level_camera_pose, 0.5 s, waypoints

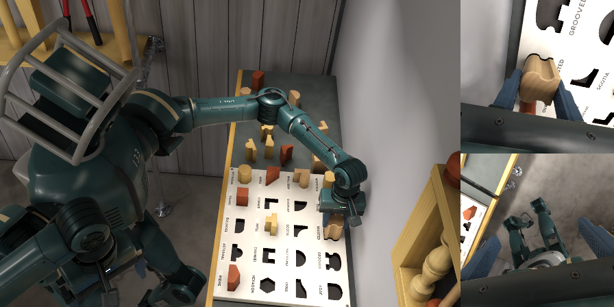R -204 756 361, 0 100 0, -77 0 -63, 110. L 291 1045 697, 0 100 0, -100 0 10, 43. Base. Camera 1124, 0 74 67, 100 -1 0
R449689340500600500423500437110 L573761424500600500400500510043 B500500500

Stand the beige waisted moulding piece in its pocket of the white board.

L572764424500600500400500510030
